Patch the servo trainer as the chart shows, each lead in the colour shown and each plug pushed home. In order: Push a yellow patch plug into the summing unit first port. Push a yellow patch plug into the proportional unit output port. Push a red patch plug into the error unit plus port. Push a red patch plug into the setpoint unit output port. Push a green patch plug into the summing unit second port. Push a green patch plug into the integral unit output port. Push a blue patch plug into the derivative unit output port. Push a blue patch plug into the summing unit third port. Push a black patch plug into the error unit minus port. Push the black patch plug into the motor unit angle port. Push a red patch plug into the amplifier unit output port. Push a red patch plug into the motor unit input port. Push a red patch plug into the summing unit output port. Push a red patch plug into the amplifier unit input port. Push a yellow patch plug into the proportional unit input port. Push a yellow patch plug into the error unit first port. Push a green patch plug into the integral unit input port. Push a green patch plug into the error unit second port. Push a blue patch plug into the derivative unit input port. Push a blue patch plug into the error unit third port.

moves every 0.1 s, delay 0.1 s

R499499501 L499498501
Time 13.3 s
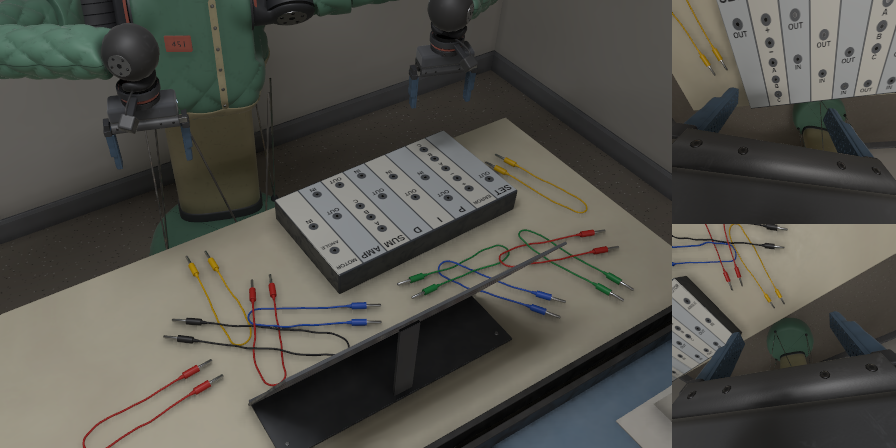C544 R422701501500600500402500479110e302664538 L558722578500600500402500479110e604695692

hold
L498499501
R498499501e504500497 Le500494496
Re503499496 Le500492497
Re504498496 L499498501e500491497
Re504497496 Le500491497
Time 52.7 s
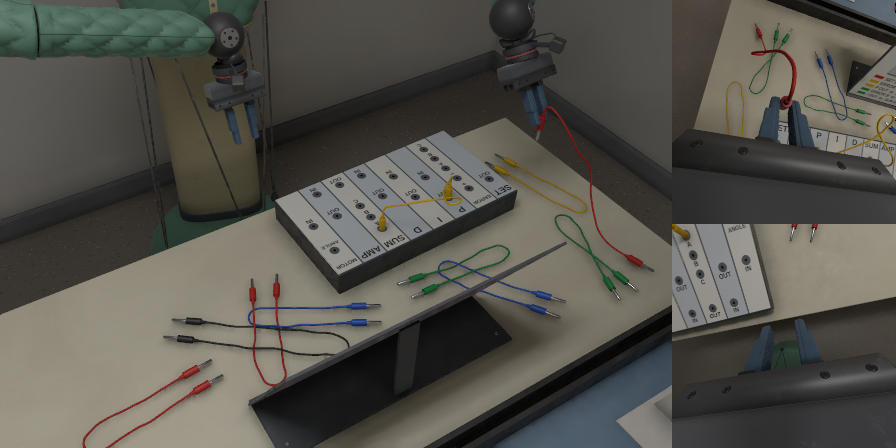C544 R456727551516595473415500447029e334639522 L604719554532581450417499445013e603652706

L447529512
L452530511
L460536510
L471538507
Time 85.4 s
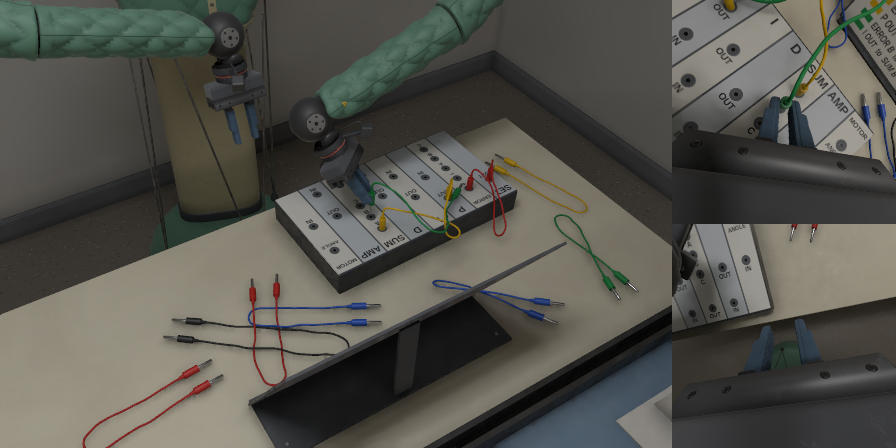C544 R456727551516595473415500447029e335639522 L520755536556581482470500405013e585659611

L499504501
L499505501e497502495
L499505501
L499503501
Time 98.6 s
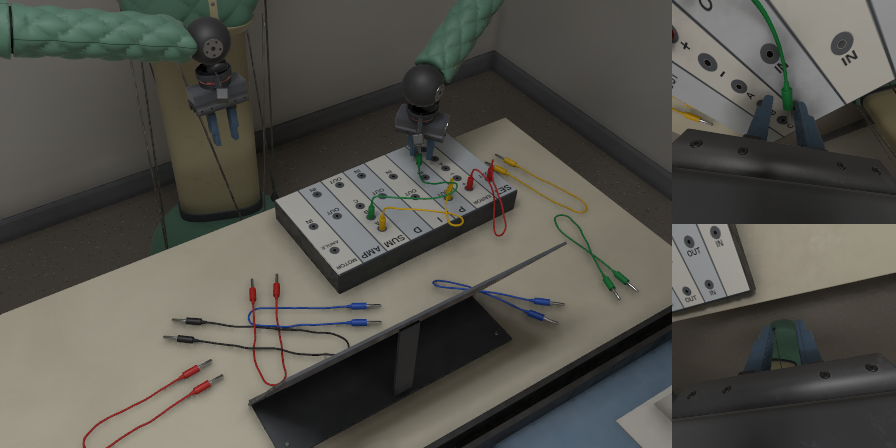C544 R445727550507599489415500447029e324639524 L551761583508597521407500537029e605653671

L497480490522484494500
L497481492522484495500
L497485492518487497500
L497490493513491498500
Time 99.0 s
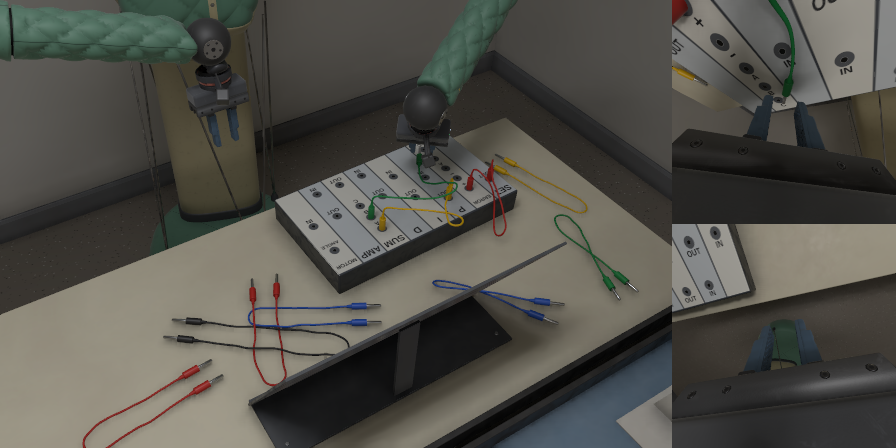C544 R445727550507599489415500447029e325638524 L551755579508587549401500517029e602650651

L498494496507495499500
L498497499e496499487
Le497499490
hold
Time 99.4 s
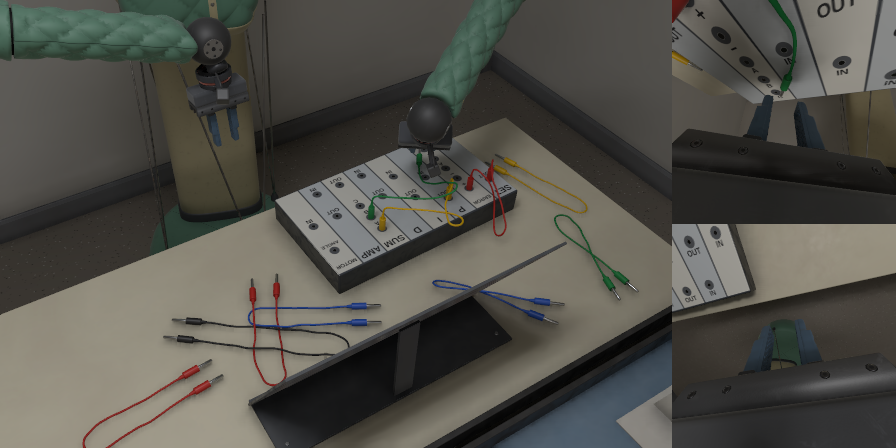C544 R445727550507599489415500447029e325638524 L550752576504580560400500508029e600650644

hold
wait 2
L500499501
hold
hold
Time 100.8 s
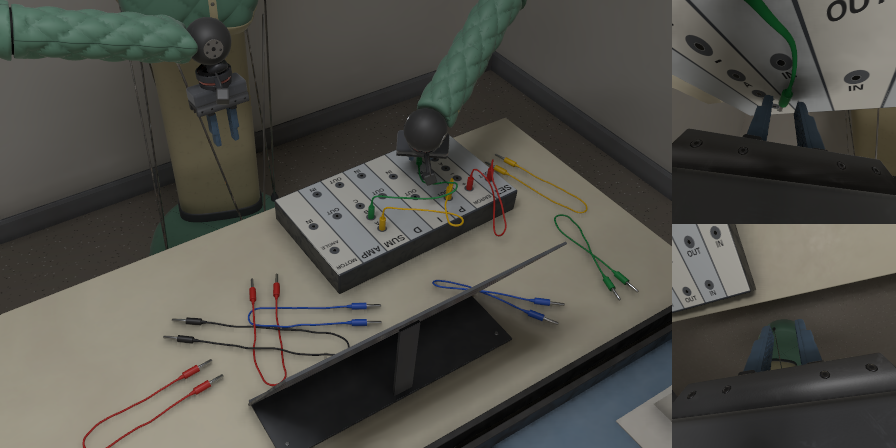C544 R445727550507599489415500447029e325638524 L551763582506580560401500510029e600653644

L499504503e497500490
Le498502493
L499500502
L499499502500500500471
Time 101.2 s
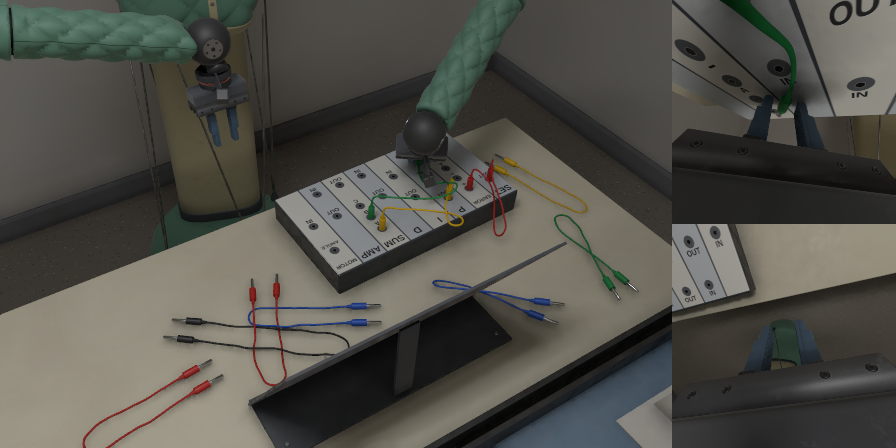C544 R445727550507599489415500447029e324638524 L551765583506580560401500510029e600653644

hold
L499498501
hold
hold
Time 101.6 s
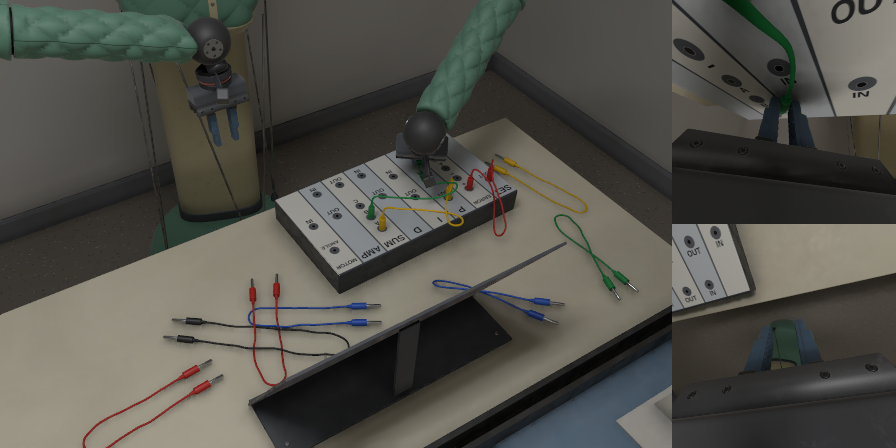C544 R445727550507599489415500447029e325638523 L551765583506580560401500510013e600654644

hold
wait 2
L499486500
L499473499498500500500
L498465497491496501500
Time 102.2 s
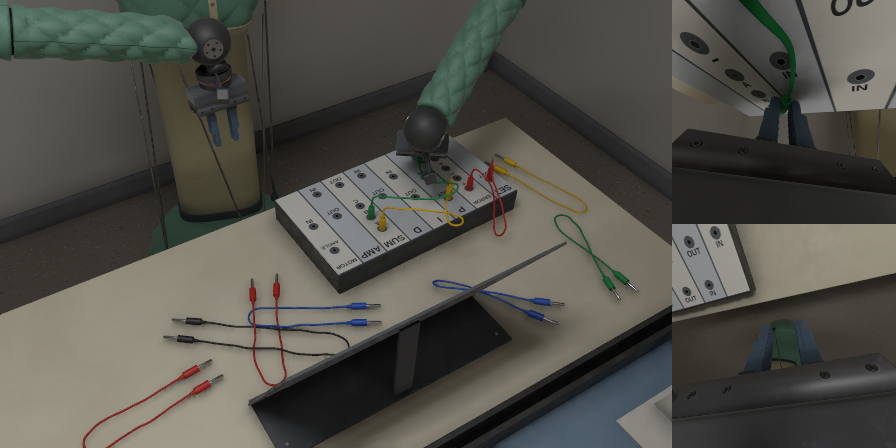C544 R445727550507599489415500447029e325638524 L551761583506580559401500510013e600653645

L497461495483492501500
L497463494478491501500
L498466491476490500500e506493544
L498469487475489499500
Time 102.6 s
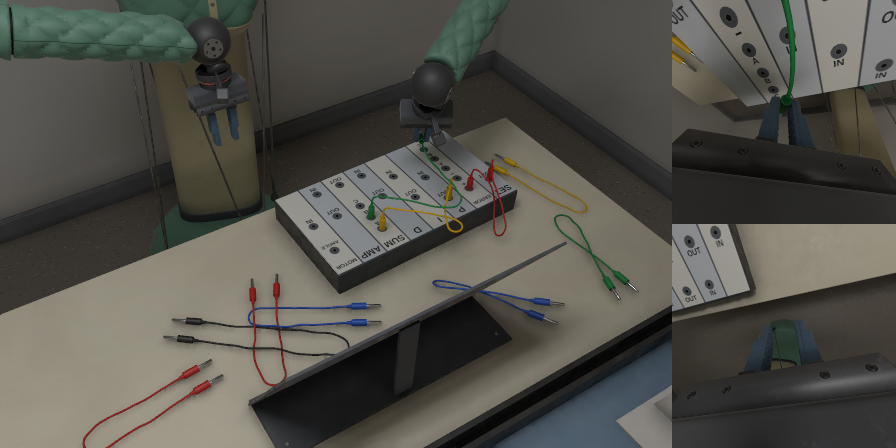C544 R445727550507599489415500447029e325638523 L550748580501591540400500501013e604649663

L498471483475489498500
L499475478475490497500
L501479474475490496500
L503486471476489495500
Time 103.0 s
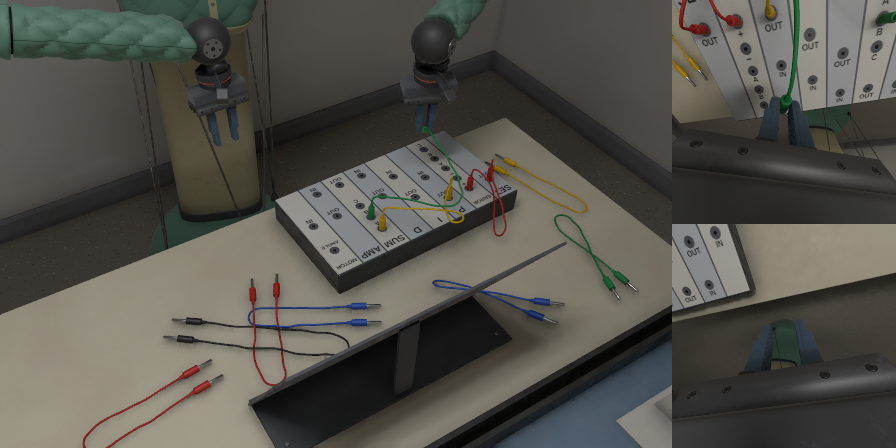C544 R445727550507599489415500447029e324639524 L550735571500600499402500483013e606649680

L505492469475489494500
L505496467475490492500
L502499469476490491500e499501486
L493505474476489490500e500500478
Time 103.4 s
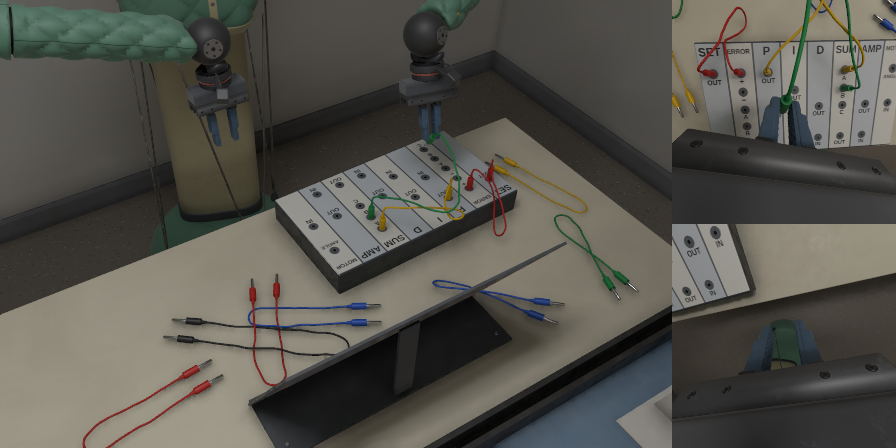C544 R445727550507599489415500447029e324639524 L552732557513593465406500467013e606650684

L485510482476489489500
L484518493477490489500
L488525502479491489500
L492530505483493491500
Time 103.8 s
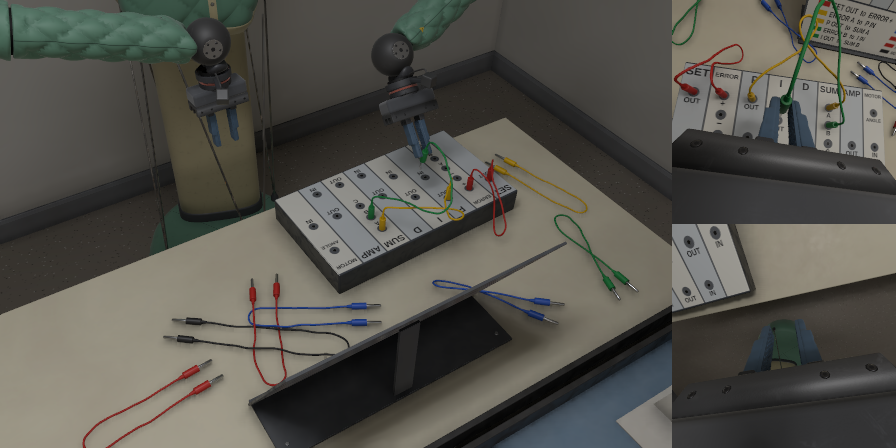C544 R445727550507599489415500447029e324638524 L548738551534572439412500452013e605653676

L495532505488495493500
L497527504494497496500
L498520502e497507481
L498510501
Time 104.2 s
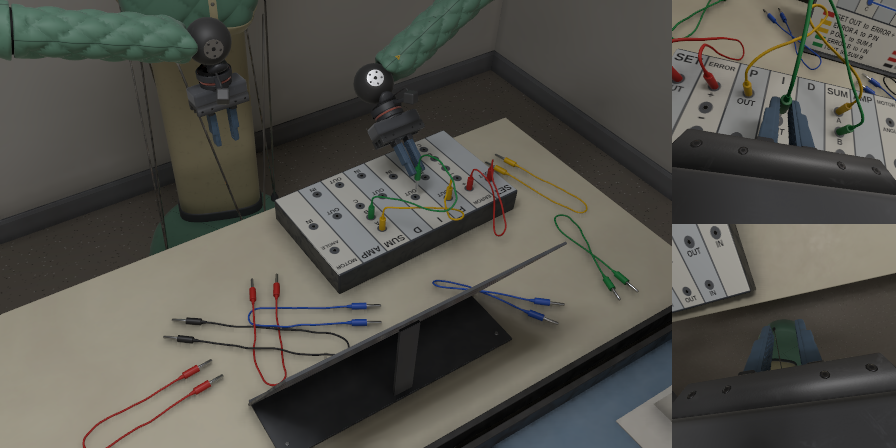C544 R446727550507599489415500447029e325638523 L546751552544559432416500446013e604660667

hold
L499499502
hold
hold
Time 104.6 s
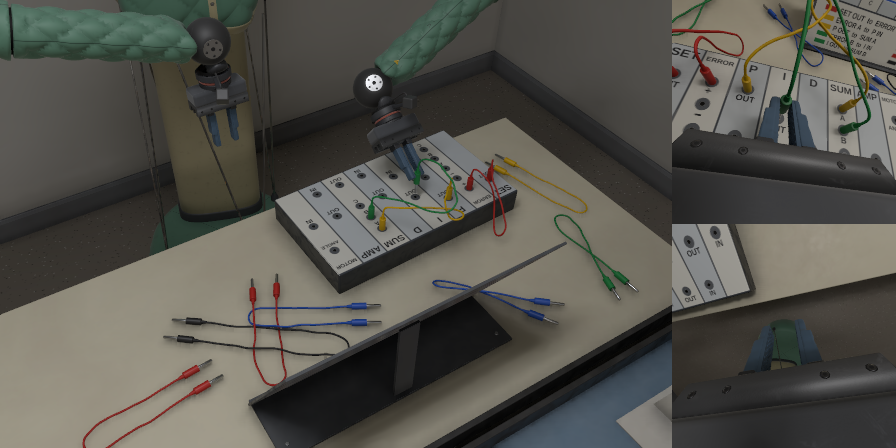C544 R445727550507599489415500447029e324638524 L546753552543559432416500446013e604660665

hold
L499501500
L499504499499500499500
L499505500
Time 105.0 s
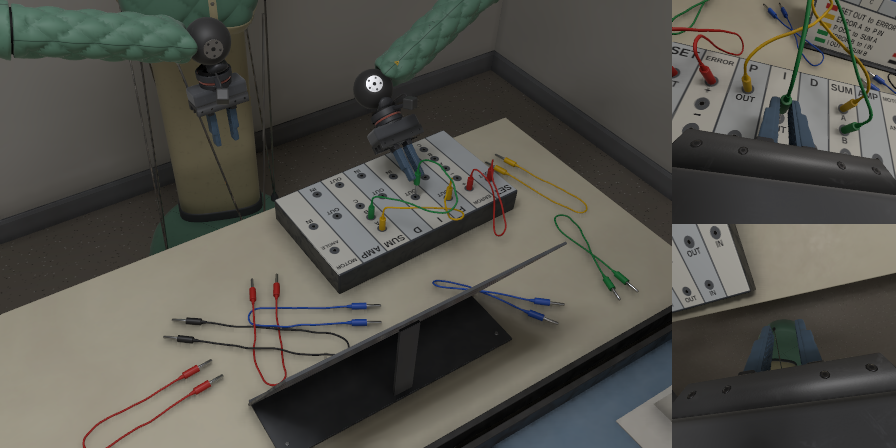C544 R445727550507599489415500447029e325638523 L546754552544559432416500446013e604661664

L499504501
L499504501
L499505501
L499503501
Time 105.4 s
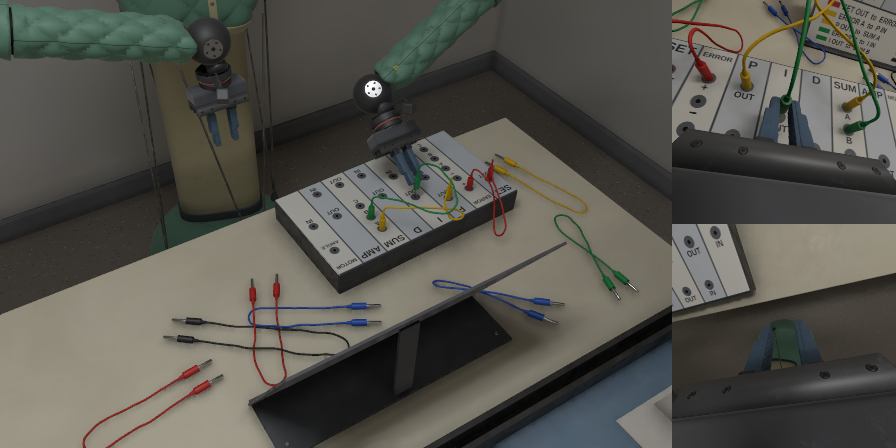C544 R445727550507599489415500447029e325638523 L546757552544558432416500446013e604662663

hold
hold
hold
L499504500
L499509500
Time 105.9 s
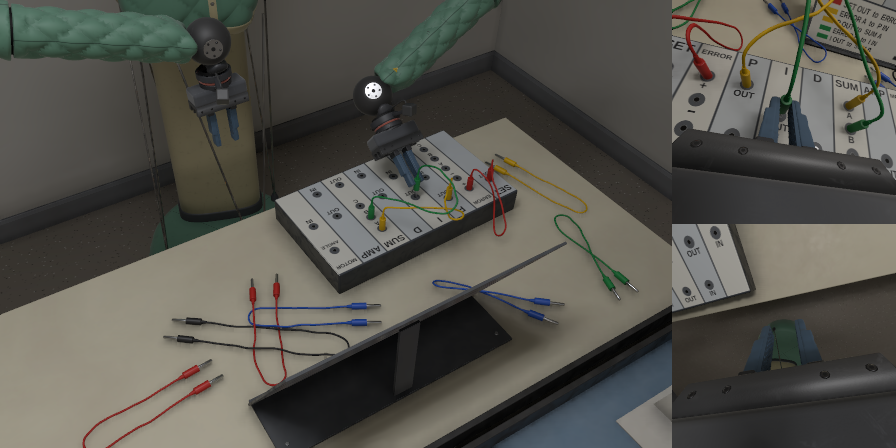C544 R445727550507599489415500447029e325638524 L546758552544559432416500446013e604662663

L499510501
L499510501
L499509501
L500511500
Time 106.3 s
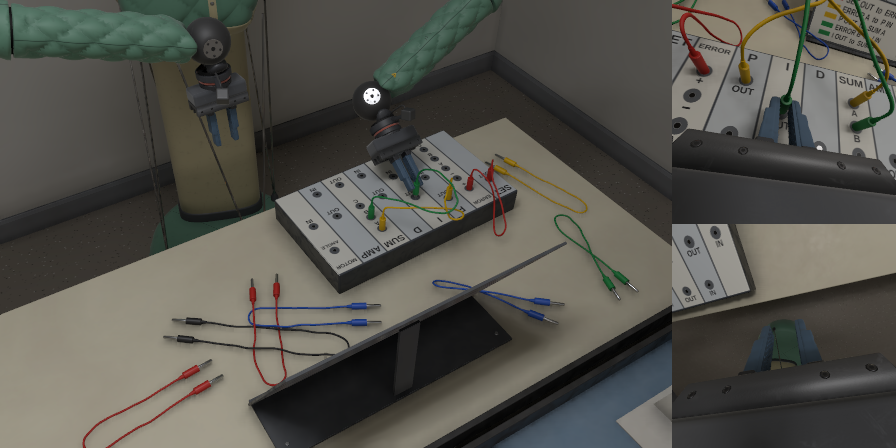C544 R445727550507599489415500447029e325638523 L546761552544557431416500446013e603664661

L500510500
L500507500
Le498501491
hold
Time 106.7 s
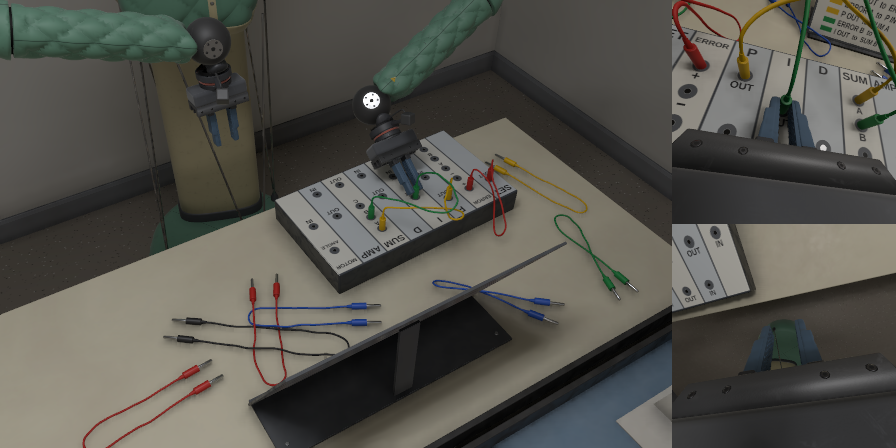C544 R445727550507599489415500447029e325638523 L546763552544557431416500446013e603665660

L499502501
L499498501
L499497501
hold
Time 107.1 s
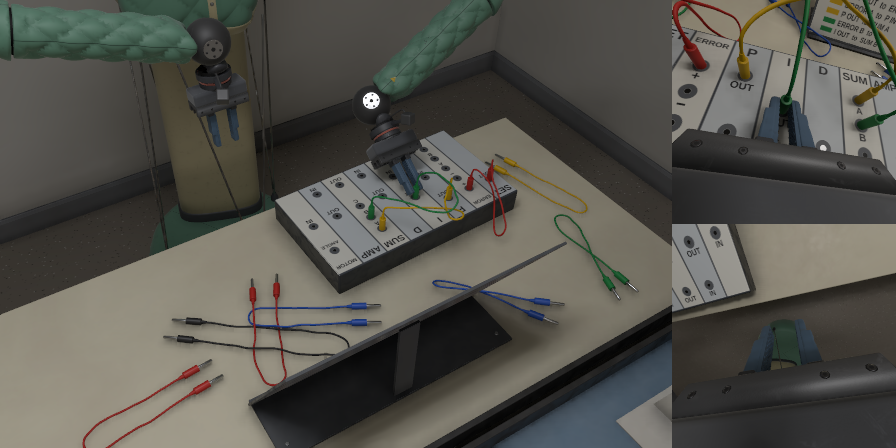C544 R445727550507599489415500447029e325639523 L546763552544558431416500446013e603665660

L499497501
hold
L499497501500500500516
hold
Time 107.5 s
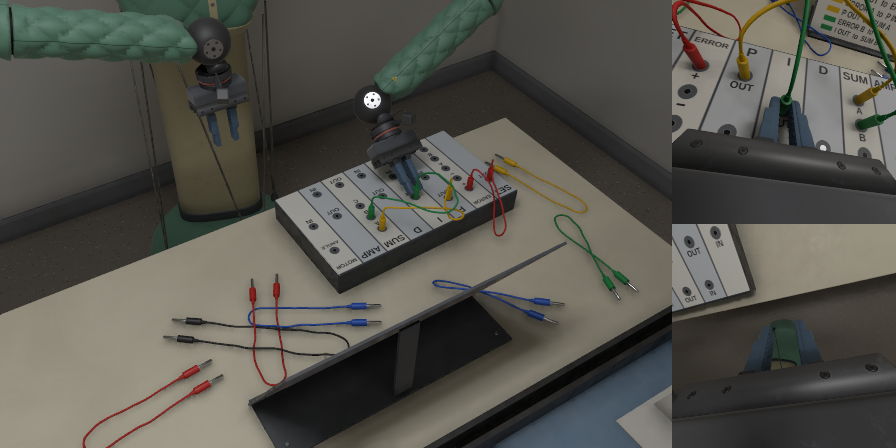C544 R445727550507599489415500447029e324638524 L546763552544559432416500446013e603665660

hold
hold
hold
hold
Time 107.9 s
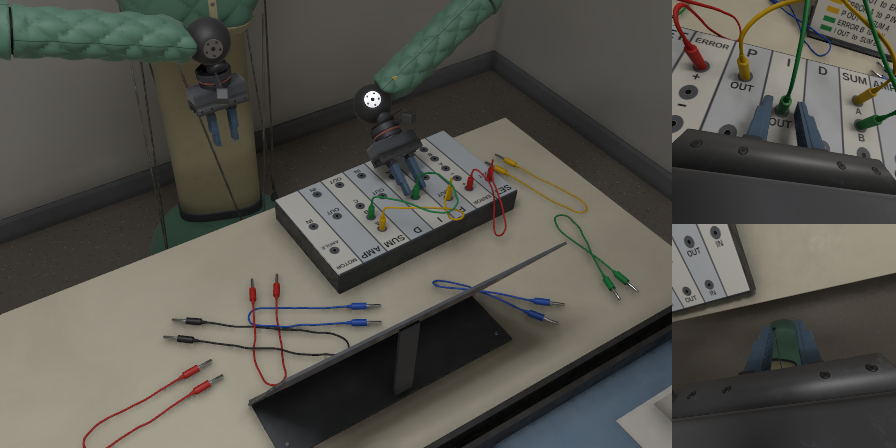C544 R445727550507599489415500447029e324638524 L546763552544559432416500446029e603664660

R489499492 L495488507
R477499484501500500500 L490474514
R467498478501500501500 L488461517501500498500e503488513
R461498473501500501500 L487453516502501496500e503486513
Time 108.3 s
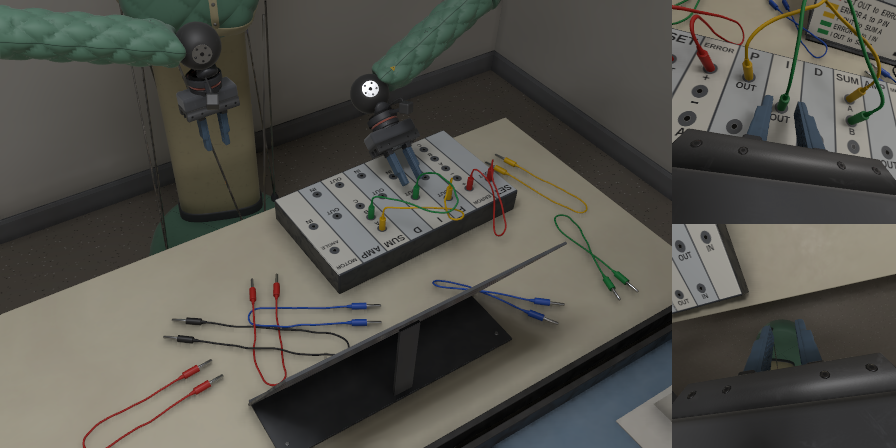C544 R439727545507599490415500447029e318639525 L544756556544559432416500446029e604663664

R458499468502500501500 L489453510507504490500e501487503
R456500466 L490457502512506484500e499486485
R456500466501500501500 L488466487515507481500
R455500465502500502500e463499517 L485476474517507480500
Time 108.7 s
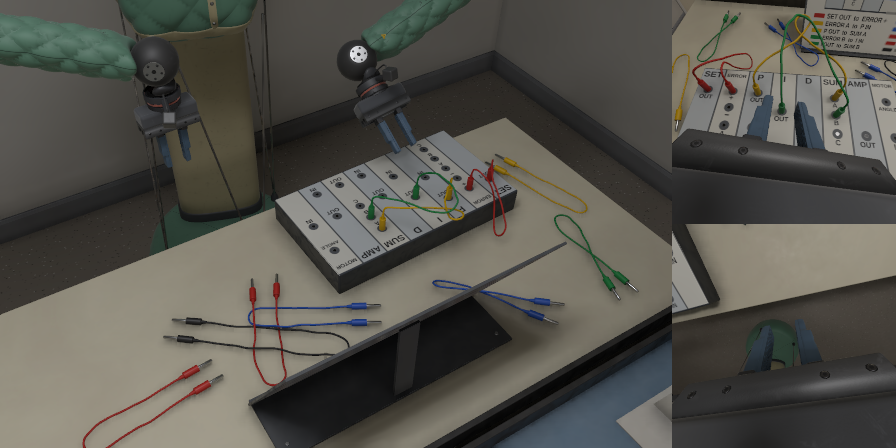C544 R421727531505600492415500447029e298638532 L539737559550559436414522453029e604657666

R456499465e467499517 L483483465518507480500
R457498467501500501500e469501517 L482488463518507480500
R459499472501500501500e475502515 L481491463518507481500
R465498476501500501500 L481492463518507483500
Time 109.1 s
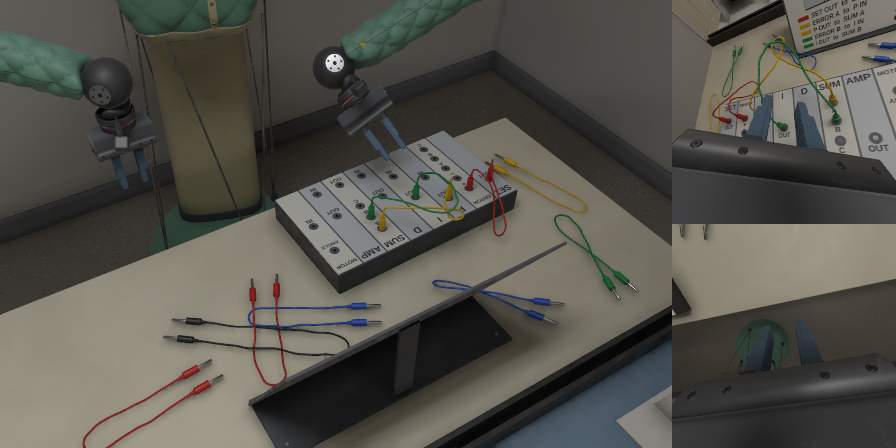C544 R402727516504600495415500447029e282638540 L532731544561558446422557474029e599651639

R472497481 L482494463519507484500
R478498484 L483496462520507484500e465483436
R488499492 L483497461521507485500
R496499498 L482498460522507486500
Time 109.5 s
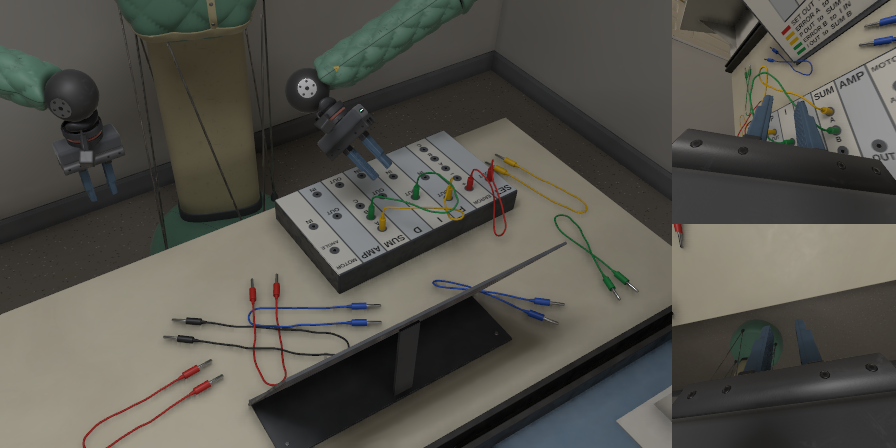C544 R391727508503600496415500447029e273639546 L526729529568557454435576498029e586643612

L483500461522507488500
L483500461522507489500e456490450
L483501461523506489500
L483503462523506490500
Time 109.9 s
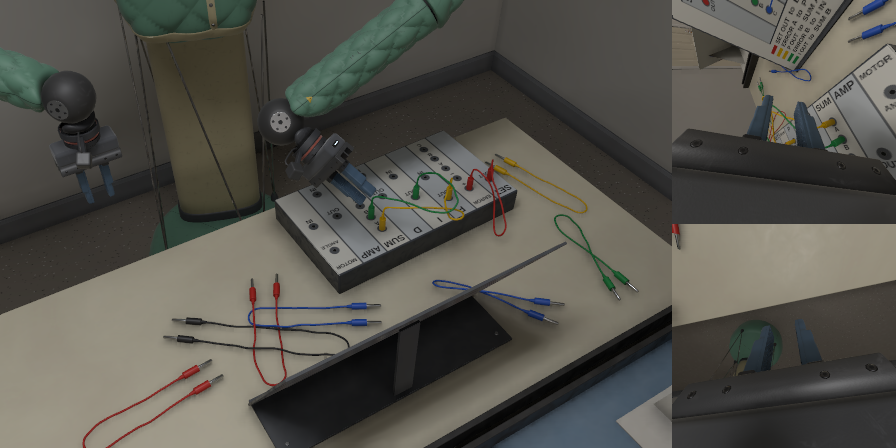C544 R390727507503600496415500447029e272639547 L517730508576556468455582536029e569637590

L483506462523507492500
L484509463523507493500e455505463
R501498502 L484513463524507494500e451508463
L485518466524507495500
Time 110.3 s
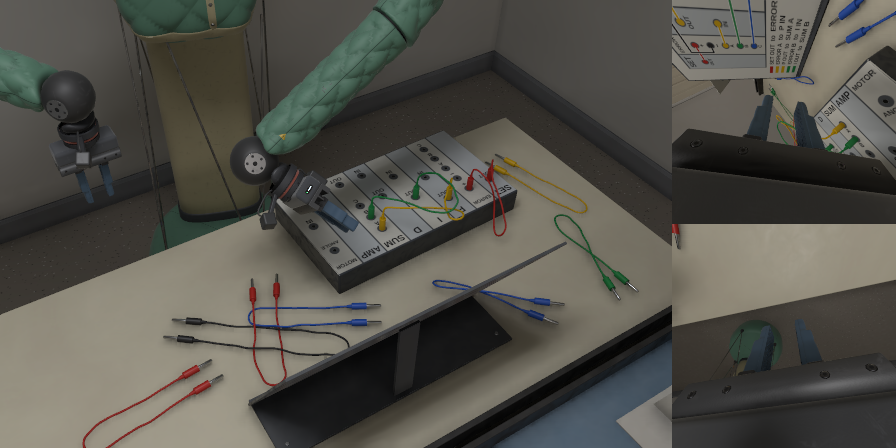C544 R390727507503600496415500447029e272638547 L509734491581555480470568567029e550636573

L487525470525507496500
L490530476525507497500
L493536484525507499500
L496540489525507500500e463536482
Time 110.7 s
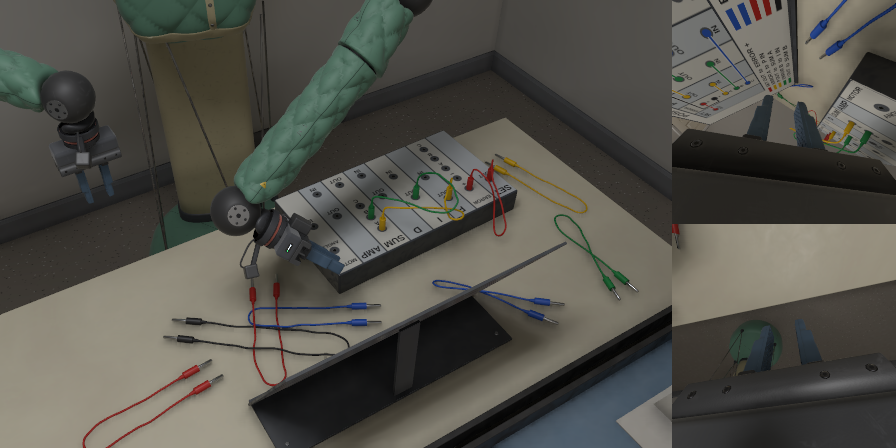C544 R390727507503600496415500447029e272639547 L503746478583556494481538591029e532643561

L500540492524507501500e466538485
L501539494522507502500e469539488
L504535497515505502500e477536493
L506526499507503501500e484530496
